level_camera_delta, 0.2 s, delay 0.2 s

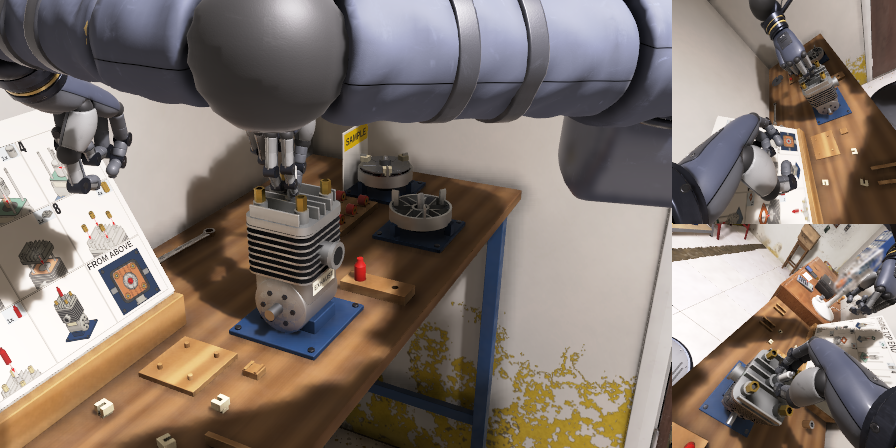R -63 362 915, 1 100 0, -41 0 -91, 8, tips 14 35 124, 23 60 125, 6 57 124, -10 42 56, -22 42 51. L -249 287 719, 0 100 0, -23 0 -97, 12, tips 17 -28 106, 17 -67 108, 7 -43 74, -10 -40 66, -22 -39 59. Base. Camera 1380, -1 42 91, 100 1 0

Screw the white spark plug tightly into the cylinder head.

R501501498500539500492t502514496i499493498m500496498r500500500l500500500 L500500499500500500501t500500500i500499499m500500500r500500500l500500500 B500500500
